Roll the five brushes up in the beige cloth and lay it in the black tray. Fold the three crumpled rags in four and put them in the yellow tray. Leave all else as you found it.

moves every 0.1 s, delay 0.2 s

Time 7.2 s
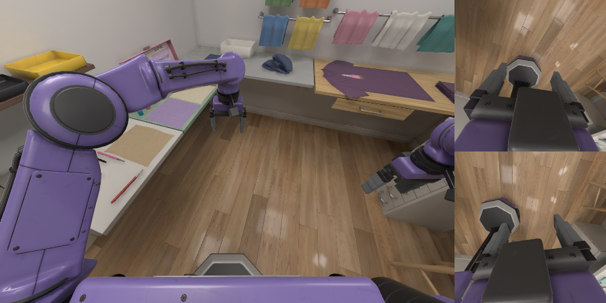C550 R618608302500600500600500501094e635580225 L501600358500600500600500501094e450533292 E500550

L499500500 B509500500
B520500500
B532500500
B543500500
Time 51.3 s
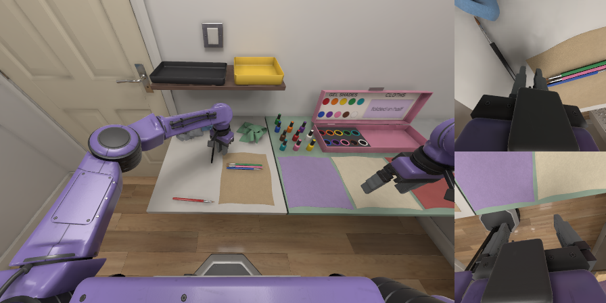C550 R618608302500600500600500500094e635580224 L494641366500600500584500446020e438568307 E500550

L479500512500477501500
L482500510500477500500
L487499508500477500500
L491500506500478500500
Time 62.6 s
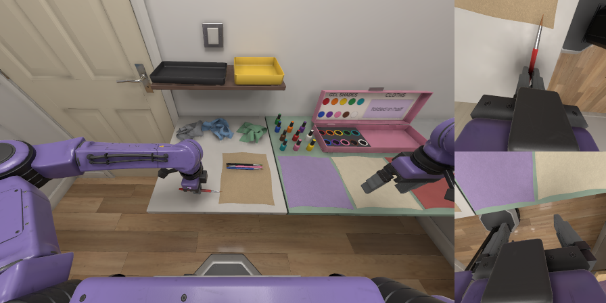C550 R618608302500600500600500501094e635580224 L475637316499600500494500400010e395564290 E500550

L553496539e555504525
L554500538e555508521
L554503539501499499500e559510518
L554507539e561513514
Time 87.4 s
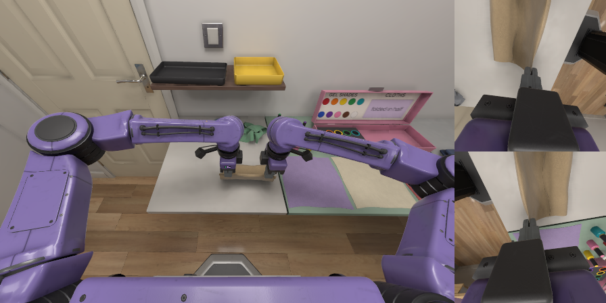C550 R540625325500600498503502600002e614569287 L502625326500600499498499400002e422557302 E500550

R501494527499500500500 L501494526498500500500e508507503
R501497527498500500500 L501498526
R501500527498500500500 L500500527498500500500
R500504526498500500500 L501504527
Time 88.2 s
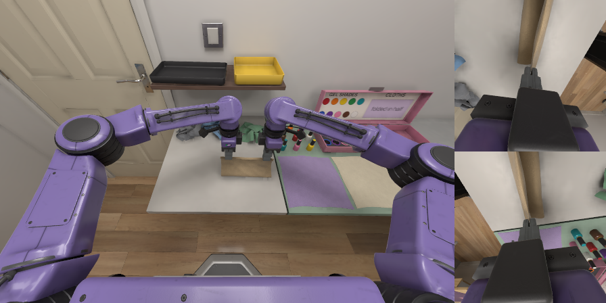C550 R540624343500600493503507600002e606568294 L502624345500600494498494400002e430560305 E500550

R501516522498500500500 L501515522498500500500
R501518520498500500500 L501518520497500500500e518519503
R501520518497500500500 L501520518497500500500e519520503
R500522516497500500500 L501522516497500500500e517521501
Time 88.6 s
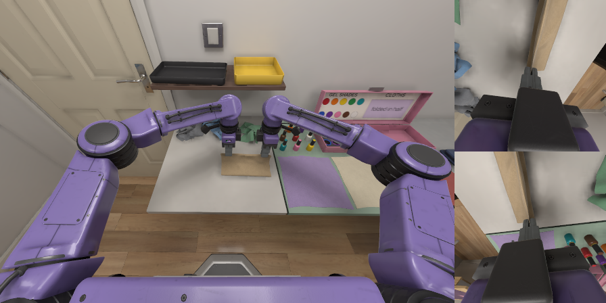C550 R540629351500600490503510599002e601571297 L502629353500600491497491400002e436564306 E500550

R500522514 L500522514498500500500
R500519511498500500500 L500519511
R500515507 L500515508499500500500
R500509504 L500509504
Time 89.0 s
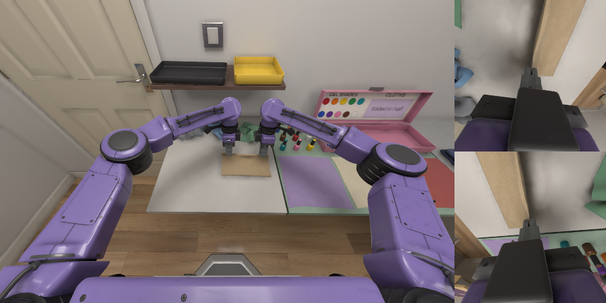C550 R540636357500599487502513599002e596575300 L503636358500599487497487401002e443571307 E500550

hold
hold
hold
R500502500 L500502501
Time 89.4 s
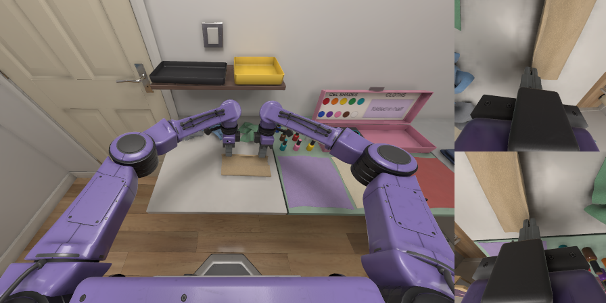C550 R541639358500599486502514599002e593577301 L503639360500599486497486401002e445574307 E500550

R500504502 L500505502
R500508503 L500509504
R500511505 L500512505
R500513505 L500513505
R501513505e496510501 L500513505
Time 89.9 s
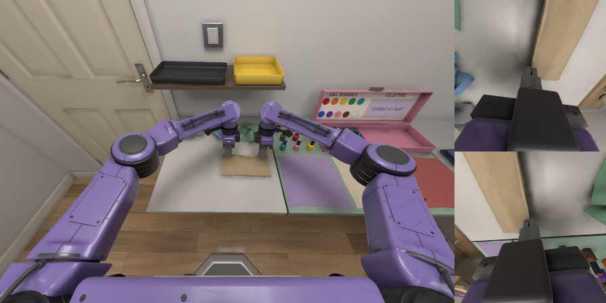C550 R541640359500599486503514599002e593577302 L503640360500599486497486401002e446575307 E500550

R501511504 L499511505
R501508504 L499509504
hold
hold
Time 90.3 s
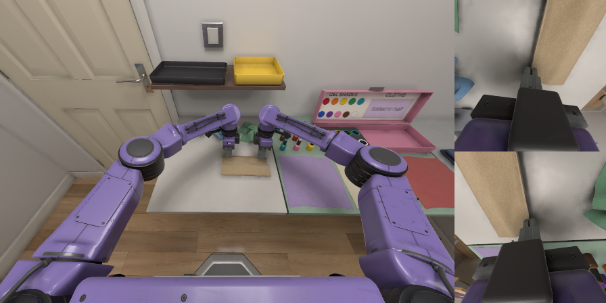C550 R541645361500599486502514599002e591580302 L503645362500599486497486401002e449577306 E500550

R500500500
hold
L500500500
hold
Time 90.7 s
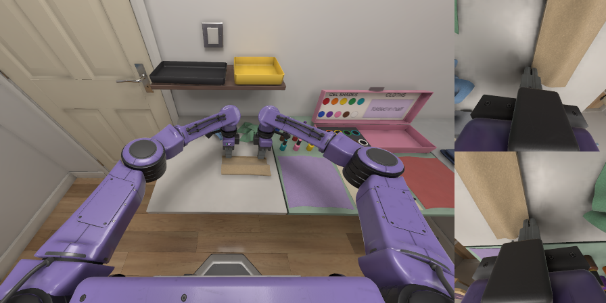C550 R541646361500599486502514599002e591581302 L502646363500599486497486401002e450578306 E500550

R500500500500500500513 L500500500500500501513
hold
hold
hold
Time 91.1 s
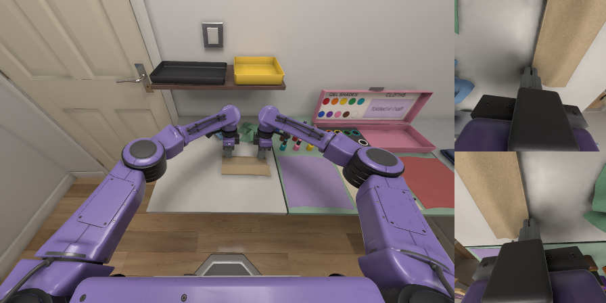C550 R541646361500599486502514599013e591581302 L502646363500599486497486401013e450578306 E500550

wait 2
R500497500 L500497500
R500494501500500500504 L500493501500500500504
R500489501 L500488501
R501484500501500500506 L501484500501500500517
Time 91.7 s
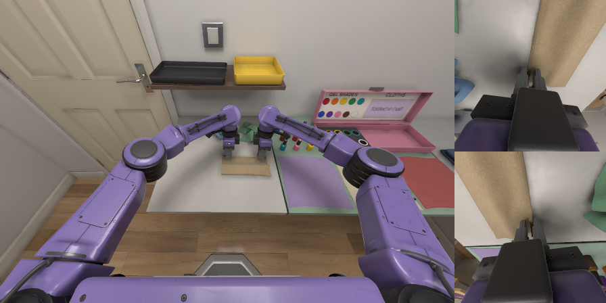C550 R541646361500599486502514599016e591581302 L502646363499599486497486401015e450578306 E500550

R508478495504500500500 L504482494504500499500
R518473489507500500505 L508481486507500500514e476484502
R530470482510500500500e545488475 L513483477510500500500e473481502
R538470476510501500504e551489467 L518486471510500500511
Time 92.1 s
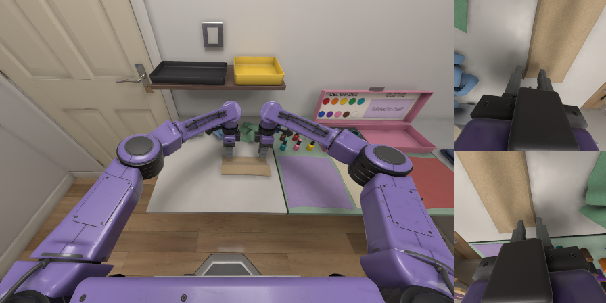C550 R542640361500599489502511599030e592578302 L503640362499599489497489401048e449575306 E500550

R544472472508507499500e549490464 L522491470507500499500
R546473471504514499504 L525496472503500499511
R546475471501519500500 L528501475501501500500
R546478472499520500500 L529503479500501500505
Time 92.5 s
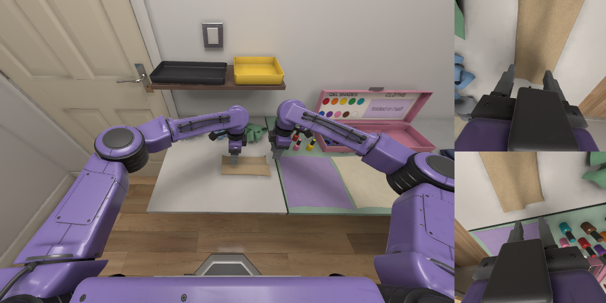C550 R555630353500600500507500600038e609574292 L509636353500600500498500400071e441569307 E500550

R540482475499518500500 L528504483e520504499
R532486480499514500500 L522503488
R519492488 L514502493
R509496495499504500503
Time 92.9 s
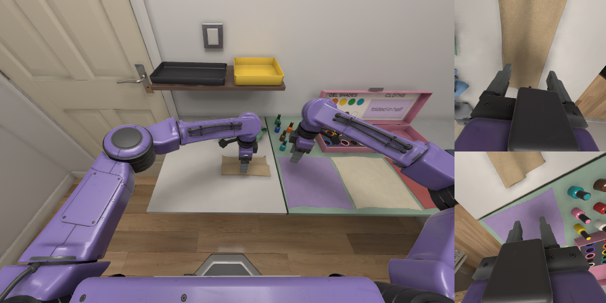C550 R570623344500600501529499596038e621570279 L519637346499600500497500400076e446568307 E500550

L501500500
hold
hold
hold
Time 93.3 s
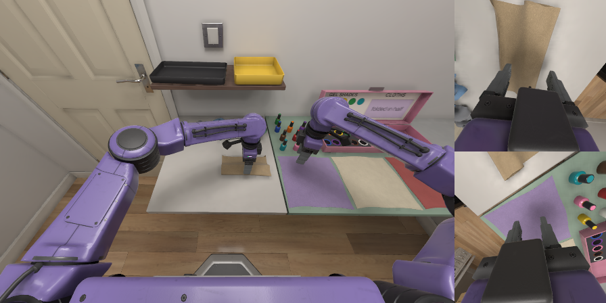C550 R573621342500600500533500594041e624570275 L522637345500600500497500400076e449568306 E500550

hold
L499513499
L499525498
L499528498
L500520499
L500513500
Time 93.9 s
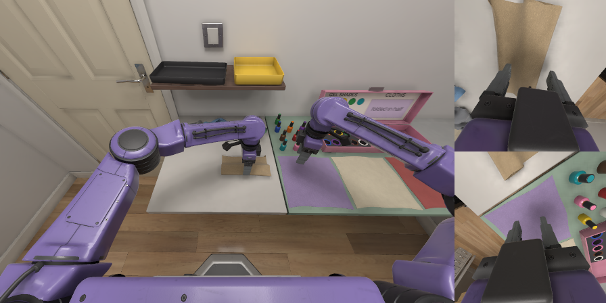C550 R573621342500600500533500594041e624570275 L521641345500600500497500400076e449570306 E500550

L500509500
hold
hold
hold
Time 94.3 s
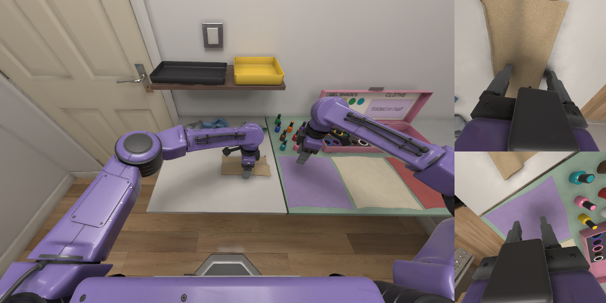C550 R573621342500600500533500594041e624570275 L521647344500600500497500400076e449572306 E500550

hold
L499500500500500500497
L500500501
L500500501500500500497
L500500502
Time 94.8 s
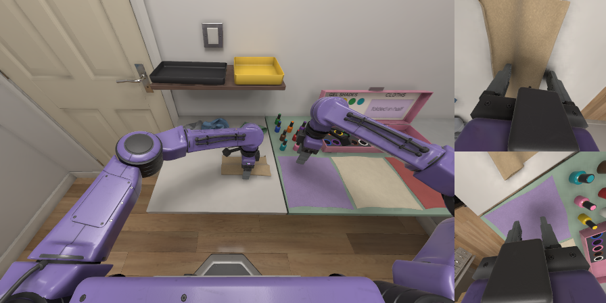C550 R573621342500600500533500594041e624570275 L521648344500600500497500400074e449573306 E500550

L500500502500500500497
hold
L500500501500499500497
L500500502
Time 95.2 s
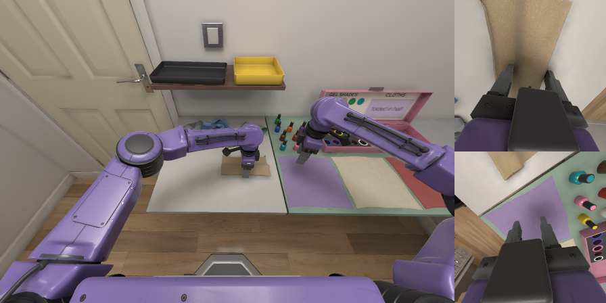C550 R573621342500600500533500594041e624570275 L521648345500600500497500400068e450573306 E500550

L500500502500500500497
hold
L500500501500500500497
L500500502
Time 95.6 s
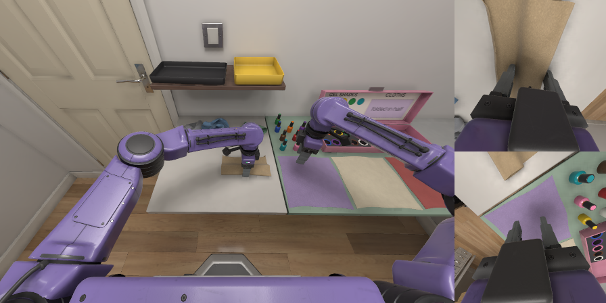C550 R573621342500600500533500594041e624570275 L521648346500600500497500400062e450573306 E500550

L499500502500500500497e499503500
Le497505500
L500499502500500500497
L500499502
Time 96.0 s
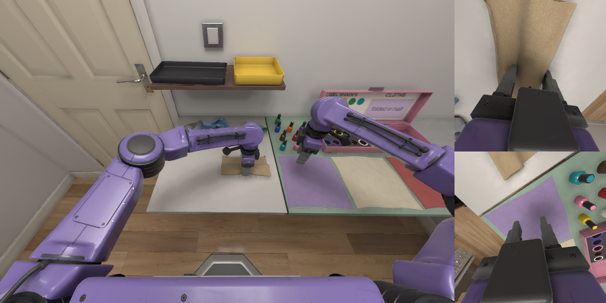C550 R573621342500600500533500594041e624570275 L521648346500600500497500400056e450573306 E500550

L500500502501500500497
hold
L500500500500500500497
hold
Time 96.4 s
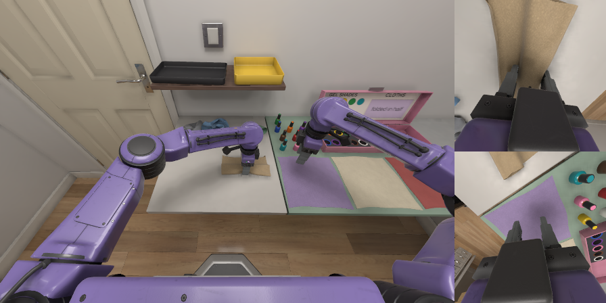C550 R573621342500600500533500594041e624570275 L521648347500600500497500400050e450575306 E500550

L500500500500500500497
hold
L500500500500500500497
hold
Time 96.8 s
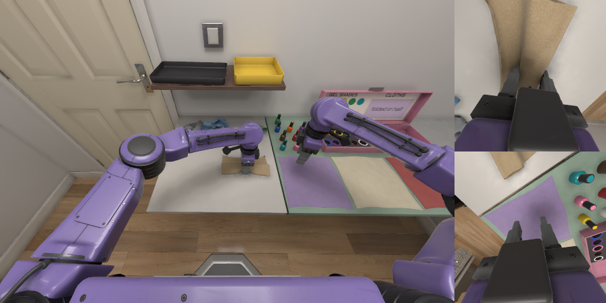C550 R573621342500600500533500594041e624570275 L521648347500600500497500400044e450575306 E500550

L499500500500500500497
hold
L500500499500500500497
hold
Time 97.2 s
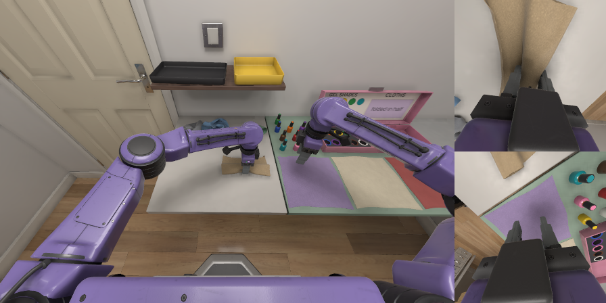C550 R573621342500600500533500594041e624570275 L521648347500600500497500400038e450575306 E500550

L500500500500500500497
hold
L500500500500500500497
hold
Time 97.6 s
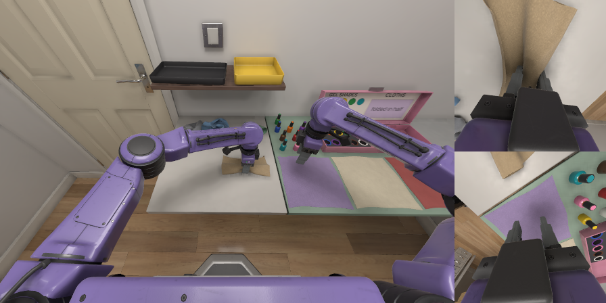C550 R573621342500600500533500594041e624570275 L521648347500600500497500400032e450574306 E500550

hold
L500500500500500500497
L500500500500500500497
L500500500500500500497
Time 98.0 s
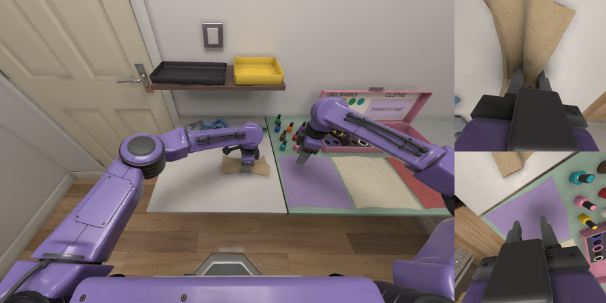C550 R573621342500600500533500594041e624570275 L521648347500600500497500400030e450574306 E500550

hold
L500500500500500500497
hold
L499500500500500500497
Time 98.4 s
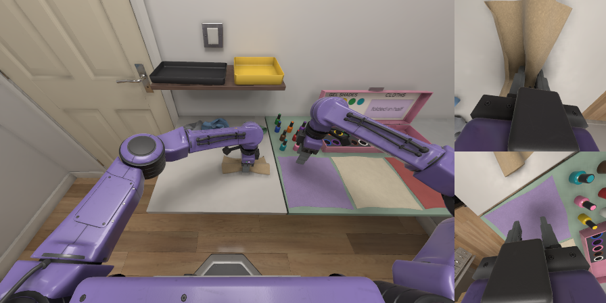C550 R573621342500600500533500594041e624570275 L521648347500600500497500400024e450574306 E500550

hold
L499500500500500500497
L500500500500500500497
L500500500500500500497
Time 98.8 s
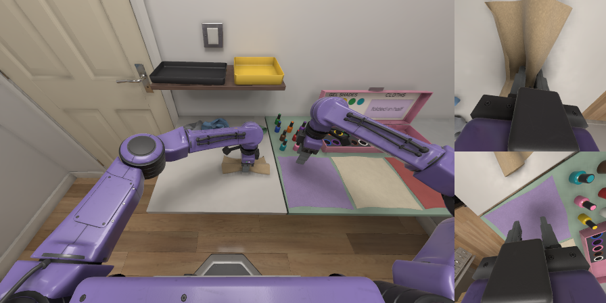C550 R573621342500600500533500594041e624570275 L521648347500600500497500400022e450574306 E500550

L500500500500500500497
L500500500500500500497
L500500500500500500497
L500500500500500500497
L500500500500500500497
L500500500500500500497
L500500500500500500497
L500500500500500500497
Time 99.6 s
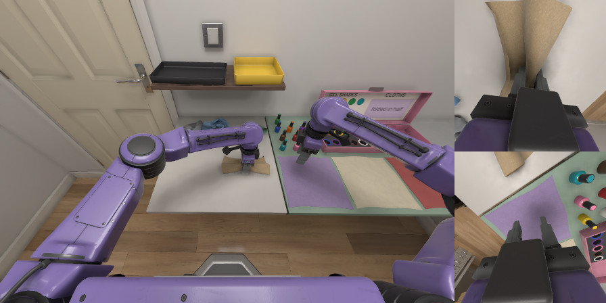C550 R573621342500600500533500594041e624570275 L521648347500600500497500400022e450574306 E500550

L500500500500500500497
L500500499500500500497
L500500499500500500497
L500500500500500500497
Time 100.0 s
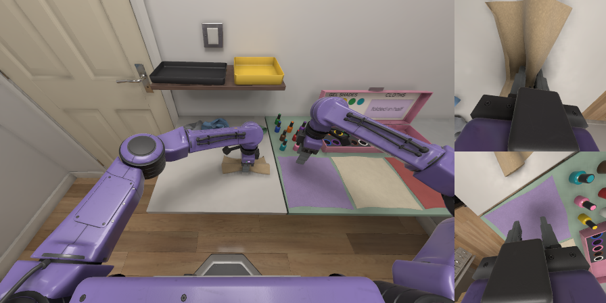C550 R573621342500600500533500594041e624570275 L521648347499600500497500400022e451574306 E500550

L499500500500500500497
L499497500
L499493500500500500497
L500486500500500500497
L500478500500500499497
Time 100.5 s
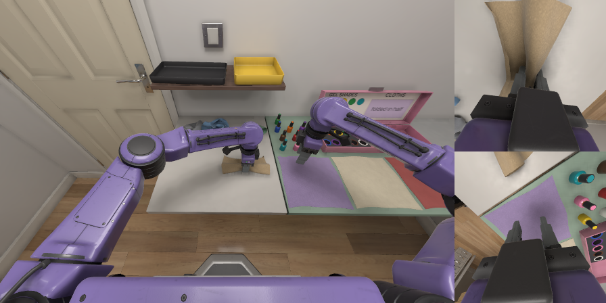C550 R573621342500600500533500594041e624570275 L521648347499600500497500400022e450574306 E500550

L500473500500500499497
L500471500500500500497
L500471500500500500497
L500471500500500500497e498488499
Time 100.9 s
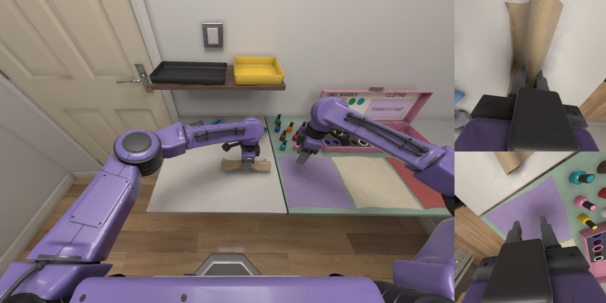C550 R573621342500600500533500594041e624570275 L521642347500600500497500400022e449571306 E500550

L500473500500500500497
L500478500500500500497
L500485499500500500497
L500492500500500500497
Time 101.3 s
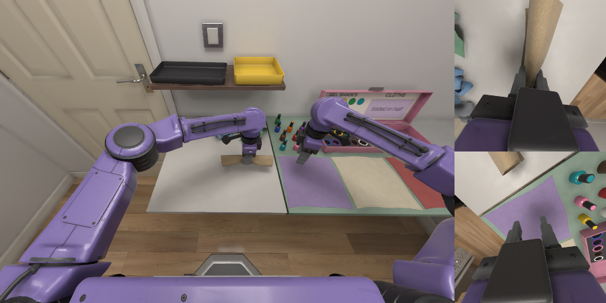C550 R573621342500600500533500594041e624570275 L521632347500600500497500400022e448566306 E500550

L500497500500500500497
L500499500500500500497
L500500500500500500497
L500500499500500501497
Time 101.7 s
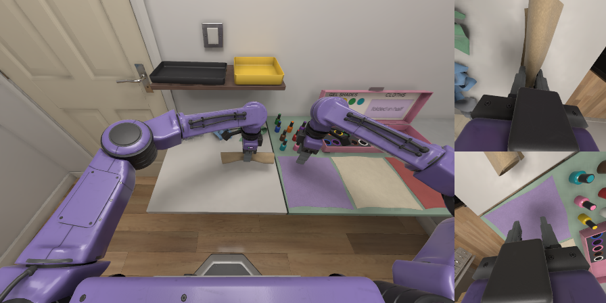C550 R573621342500600500533500594041e624570275 L521628347500600500497500400022e448564306 E500550

L500500500500500500497
L500499500
R500497500e500498501 L499496500500500500500e499498500
R500491500e500492501 L499491500500500500497e500492500
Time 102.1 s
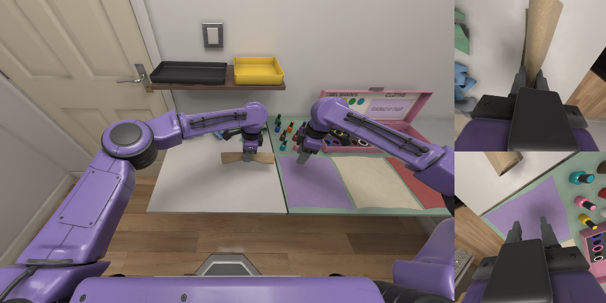C550 R573621342500600500533500594041e624570275 L521628347500600500497500400022e449563306 E500550

R500484500e500485501 L500484500e500485500
R500477499e500477501 L500477500e500478500
R499471499e500473501 L500470499e500473500
R499467499e499470500 L500467499e500469499
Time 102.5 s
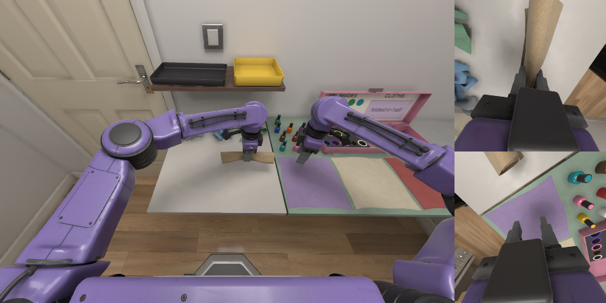C550 R573621342500600500533500594041e624570275 L521627347500600500497500400022e449563305 E500550

R500470500e499473501 L500470499e500472499
R500474500e500476501 L500475500e501476500
R500476500e500476501 L500476500500500500497e500477500
R500477500e500476501 L500476500500500500497e500476500
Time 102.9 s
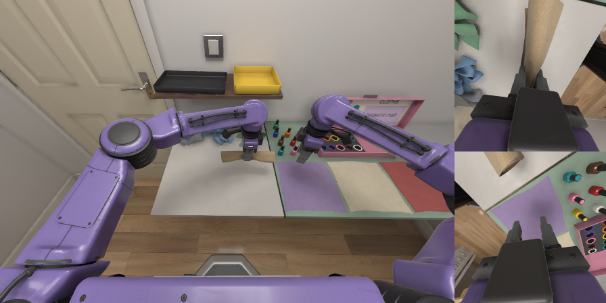C550 R573619342500600500533500594041e624568275 L521626347500600500497500400022e449561305 E500550

R500476500e500476500 L499475500e500475500
R500476500e500477501 L499476500500500500497e500476500
R500475500e500476501 L499475500500500500497e500475500
R500475500e500475501 L500475500500500500497e501475500
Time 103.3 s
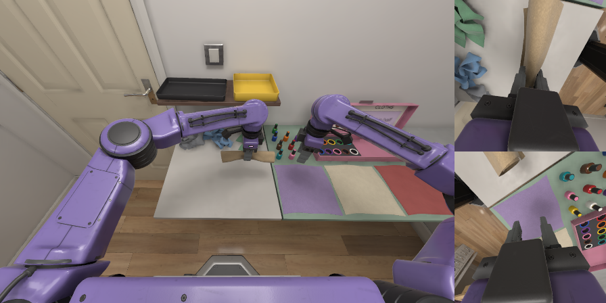C550 R573619342500600500533500594041e624569275 L521626347500600500497500400022e448563305 E500550

R500475500e500475500 L500475500500500500497e501475500
R500476499e500476500 L500476500500500500497e501476500
R499476499e500476500 L500476499500500500497e500477500
R499477499e500477501 L500477499500500500497e500477500
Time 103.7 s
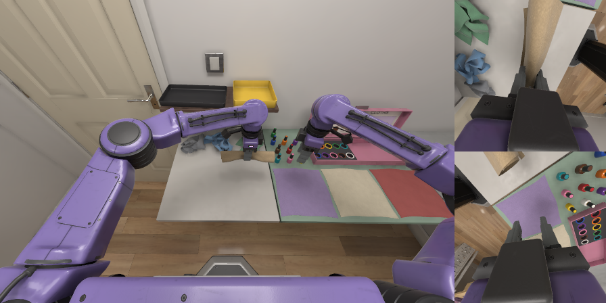C550 R573619342500600500533500594041e624568275 L521626347500600500497500400022e449561305 E500550

R499477500e500476501 L500477499500500500497e500477500
R500478500e500477501 L500479500500500500497e500478500
R500482500e500478500 L500483500500500500497e500480501
R500489500 L500489500500500500497
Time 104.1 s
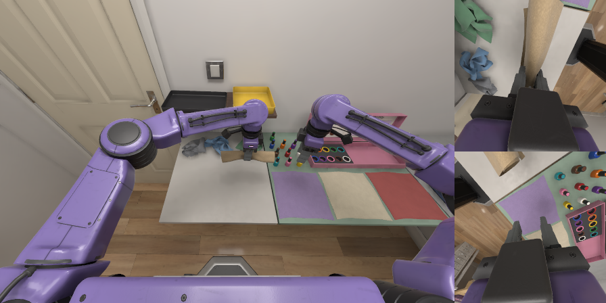C550 R573619342500600500533500594041e624569275 L521626347500600500497500400022e449563305 E500550

L500494500500500500497
L500498500500500500497
L500499500500500500497
L500499500500500500497
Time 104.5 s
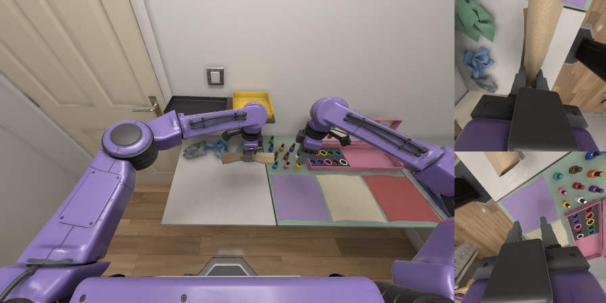C550 R573621342500600500533500594041e624570275 L521628347500600500497500400022e449564306 E500550

hold
L499499500500500500497
hold
L500499500500500500497
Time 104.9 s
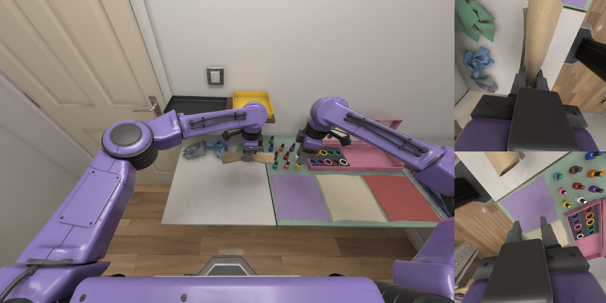C550 R573621342500600500533500594041e624570275 L521628347500600500497500400022e449564306 E500550

L500499500500500500497
hold
L500499500500500500497
L500499500500500500497
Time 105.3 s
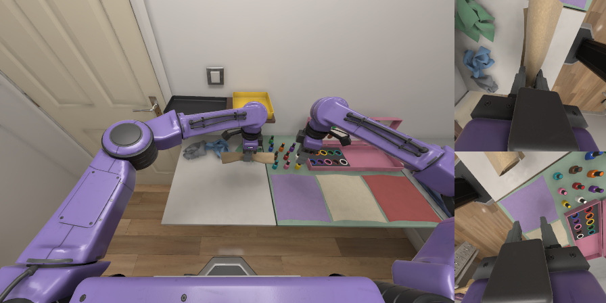C550 R573621342500600500533500594041e624570275 L521628347500600500497500400022e449564306 E500550

L500500500500500500497
L500500499500500500497
L500500499500500500497 B501500500
B503500500
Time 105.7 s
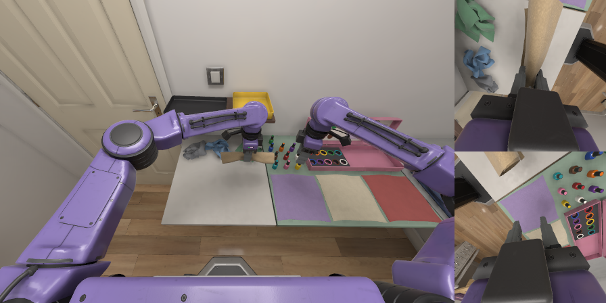C550 R573621342500600500533500594041e624570275 L521628347500600500497500400022e449564306 E500550

L499499500500500500497 B505500500
B507500500
B508500500
B509500500
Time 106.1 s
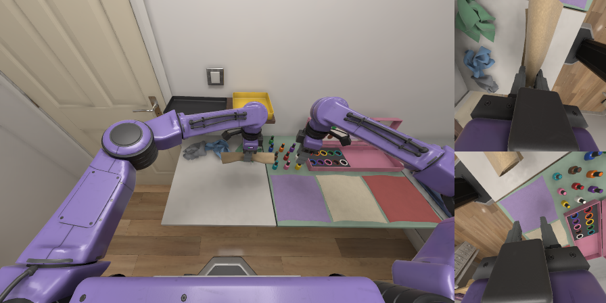C550 R573621342500600500533500594041e624570275 L521628347500600500497500400022e449564306 E500550

L500500500 B510500500
B511500500
B511500500
B510500500
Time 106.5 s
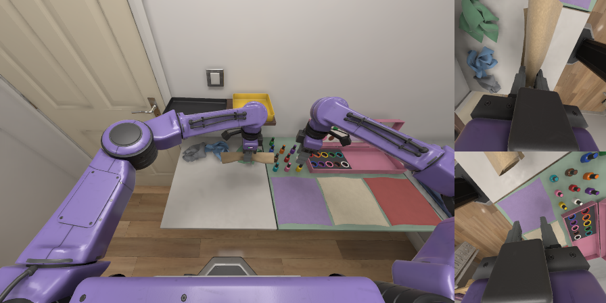C550 R573621342500600500533500594041e624570275 L521628347500600500497500400022e449564306 E500550

B510500500
L500499499500500500497 B509500500
B508500500
B506500500
